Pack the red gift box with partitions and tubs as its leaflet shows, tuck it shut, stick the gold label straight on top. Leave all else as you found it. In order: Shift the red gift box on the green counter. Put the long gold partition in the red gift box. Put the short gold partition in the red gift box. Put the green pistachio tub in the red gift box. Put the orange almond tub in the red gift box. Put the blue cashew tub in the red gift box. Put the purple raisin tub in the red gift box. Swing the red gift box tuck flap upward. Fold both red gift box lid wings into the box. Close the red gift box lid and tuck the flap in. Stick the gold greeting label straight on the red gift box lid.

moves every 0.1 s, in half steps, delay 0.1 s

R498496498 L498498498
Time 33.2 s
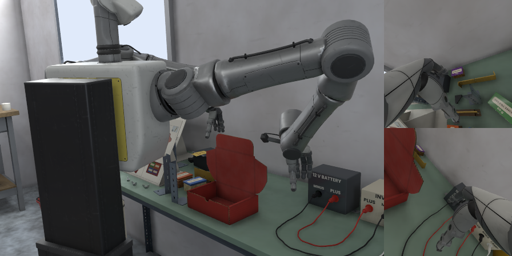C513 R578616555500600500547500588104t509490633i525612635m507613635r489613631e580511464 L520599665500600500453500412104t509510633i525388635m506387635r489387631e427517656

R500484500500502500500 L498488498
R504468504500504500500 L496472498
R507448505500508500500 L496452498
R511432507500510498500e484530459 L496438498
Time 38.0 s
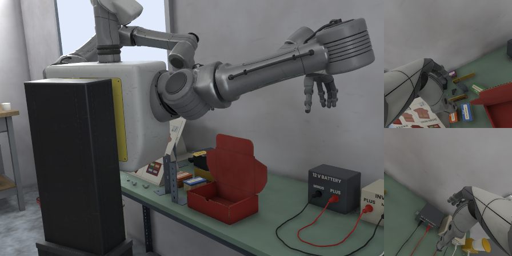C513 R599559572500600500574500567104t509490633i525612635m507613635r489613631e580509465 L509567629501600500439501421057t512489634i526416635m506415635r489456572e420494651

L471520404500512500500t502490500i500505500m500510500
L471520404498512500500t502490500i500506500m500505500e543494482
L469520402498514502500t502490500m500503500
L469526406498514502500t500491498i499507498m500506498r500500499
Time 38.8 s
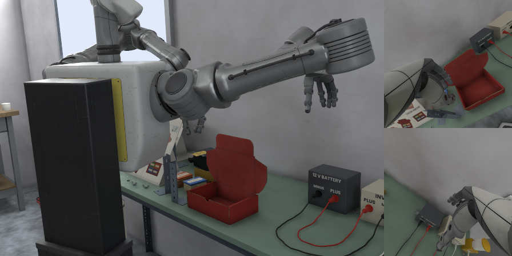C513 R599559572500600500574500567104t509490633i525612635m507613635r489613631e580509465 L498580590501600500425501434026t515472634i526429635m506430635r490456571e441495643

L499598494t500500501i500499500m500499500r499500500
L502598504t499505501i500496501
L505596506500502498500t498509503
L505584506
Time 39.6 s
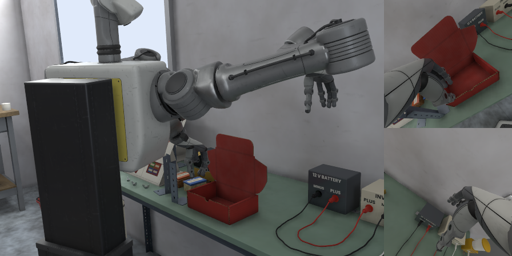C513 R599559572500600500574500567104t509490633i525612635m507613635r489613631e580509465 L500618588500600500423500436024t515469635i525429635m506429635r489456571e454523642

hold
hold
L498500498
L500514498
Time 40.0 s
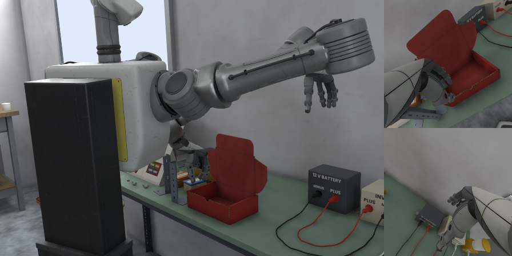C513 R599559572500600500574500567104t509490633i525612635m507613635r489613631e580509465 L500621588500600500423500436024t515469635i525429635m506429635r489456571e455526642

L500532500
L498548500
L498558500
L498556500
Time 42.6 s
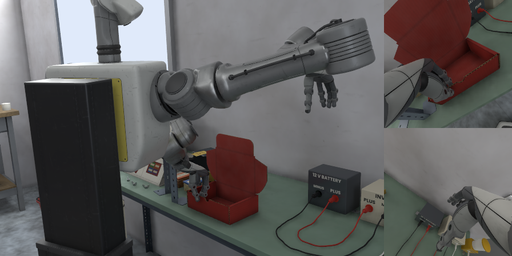C513 R599559572500600500574500567104t509490633i525612635m507613635r489613631e580509465 L500640589500600500423500436000t517457634i525441635m507441635r489456570e457540640

L498498498t502481493r500500497
L499498492t502482493r500500497
L501498484t502482493r500499497
L504498474t502482493r500499497
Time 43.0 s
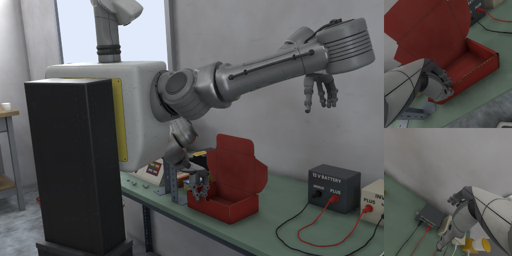C513 R599559572500600500574500567104t509490633i525612635m507613635r489613631e580509465 L500639588500600500423500436000t518456634i525441635m507442634r489456566e457541639

L505498467t502482493r500499497
L505498465t502482493r500499497
L505498467t502482493i498510496
L504498474t502482493r500499498
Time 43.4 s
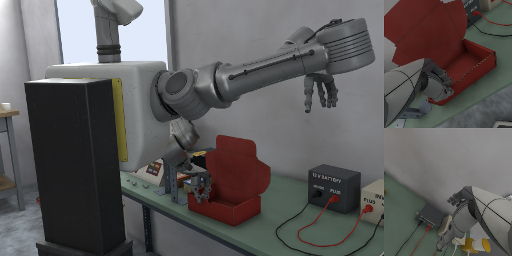C513 R599559572500600500574500567104t509490633i525612635m507613635r489613631e580509465 L502639582500600500424500436000t518455634i525441636m507442634r489455562e461543635

L502498482t502482493r500499499
Lt502482493
Lt502482493
Lt502482493
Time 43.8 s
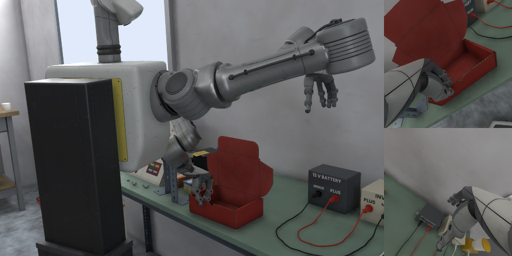C513 R599559572500600500574500567104t509490633i525612635m507613635r489613631e580509465 L503639578500600500424500436000t518456634i525441635m507442634r489454560e464544633

Lt502482493
Lt501486495i499507497m499505498
Lt500495498i500502499m500502499
Lt500501500i500499500m500499500
hold
Li499499500m500499500
Lt500501500m500499500
Lt500503500i500497500m500497500
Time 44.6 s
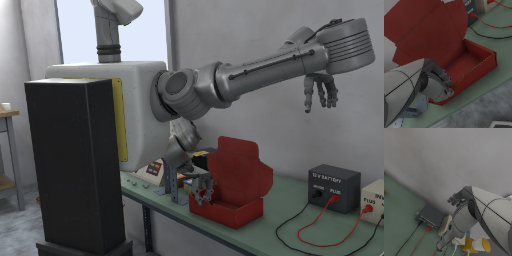C513 R599559572500600500574500567104t509490633i525612635m507613635r489613631e580509465 L503639578500600500423500436002t517458634i525439636m507440635r489454560e464544633

Lt499508500i500494500m500494500r500501503
Lt499508500i501493500m500492500r500502506
Lt499506500r500503507
Lr500501506
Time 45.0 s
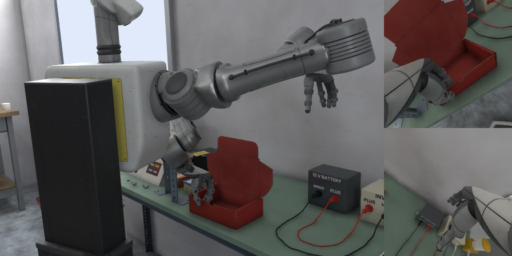C513 R599559572500600500574500567104t509490633i525612635m507613635r489613631e580509465 L503639578500600500423500436016t516465634i525433635m507433635r489456565e464544633

Lr500500505
Lt500501500r500500503
hold
hold
L498488498t500502500i500498500m499498500
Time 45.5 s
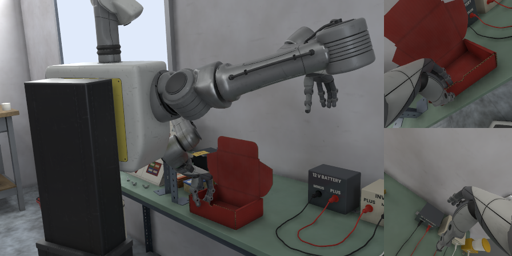C513 R599559572500600500574500567104t509490633i525612635m507613635r489613631e580509465 L503639578500600500423500436019t516467634i526432636m507431635r489457571e464544633

L498472498
L498454500t500502500
L496440498
L496424496
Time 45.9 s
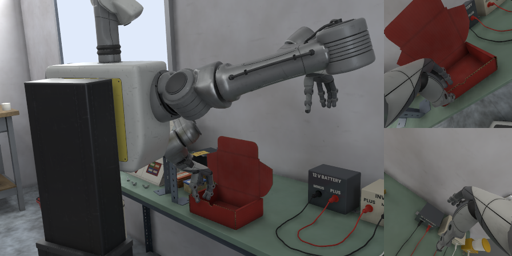C513 R599559572500600500574500567104t509490633i525612635m507613635r489613631e580509465 L503634578500600500424500436023t515469634i526430636m506429635r489457571e464540633

L496410496
L493404495
L491402495
L491400493
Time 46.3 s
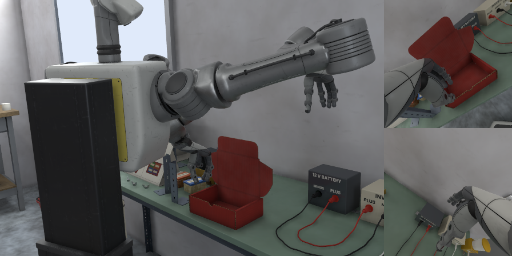C513 R599559572500600500574500567104t509490633i525612635m507613635r489613631e580509465 L502615577501600500424500436024t515469634i526430636m506429635r489457571e462526635

L491400493e482436504
L491400493
L491400495
L491402495
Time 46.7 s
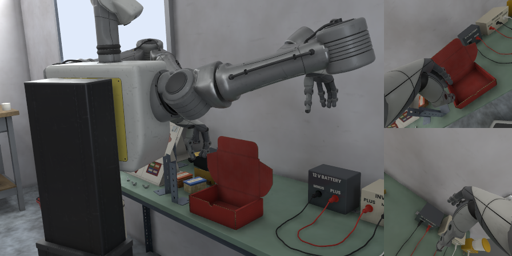C513 R599559572500600500574500567104t509490633i525612635m507613635r489613631e580508465 L501594576501600500423500436024t515469634i526430636m506429635r489457571e459511636

L491406493
L491418495
L493432495
L496450496
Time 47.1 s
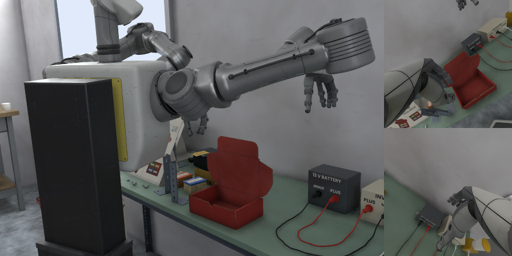C513 R599559572500600500574500567104t509490633i525612635m507613635r489613631e580508465 L500574575501600500423501436024t515469634i526430636m506429635r489457571e453497636

L496466498
L496482498
L496494498
hold
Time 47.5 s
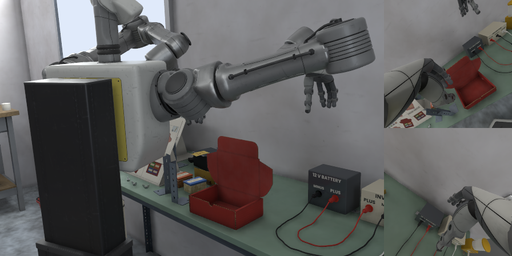C513 R599559572500600500574500567104t509490633i525612635m507613635r489613631e580508465 L499566575500600500423500436024t515469634i526430636m506429635r489457571e450492636

hold
L508500517
L519500536502500502500
L529500556
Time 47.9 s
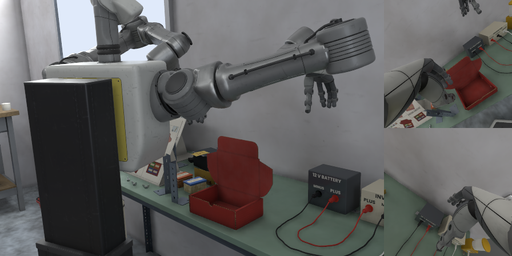C513 R599559572500600500574500567104t509490633i525612635m507613635r489613631e580508465 L501566577500600500423500436024t515469634i526430636m506429635r489457571e449492637

L536498569504500502500
L546498580504500504500
L550500586504502504500
L550500590506502501500
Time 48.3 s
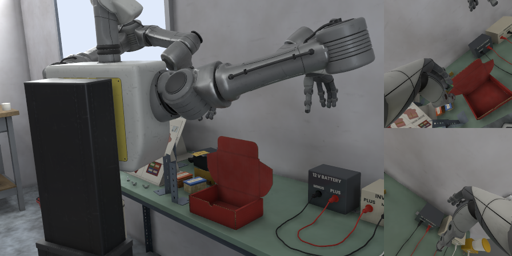C513 R599559572500600500574500567104t509490633i525612635m507613635r489613631e580508465 L510566593496600503423499436024t515469634i526430636m506429635r489457571e442495642

L551498592506500501500
L553498592506500501500
L553498592506502501500
L550500590506502501500
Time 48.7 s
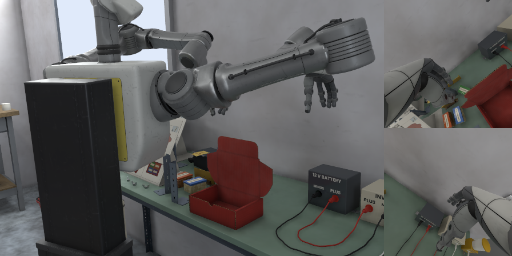C513 R599559572500600500574500567104t509490633i525612635m507613635r489613631e580509465 L522566613494600507423499437024t515469634i526430636m506429635r489457571e438499646

L550500590506502501500
L552498590506500501500
L552498590506500501500
L552500590506502501500
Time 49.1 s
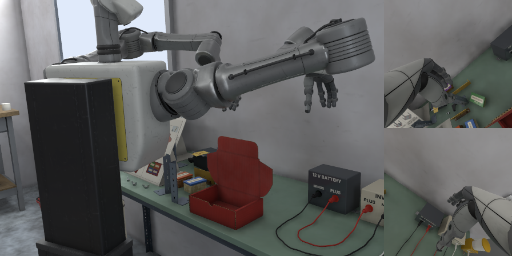C513 R599559572500600500574500567104t509490633i525612635m507613635r489613631e580509465 L534567633491599510422499437024t515469634i526430636m506429635r489457571e439502647

L550500590506502501500
L550500584506502501500
L545498578
L538498565504500500500
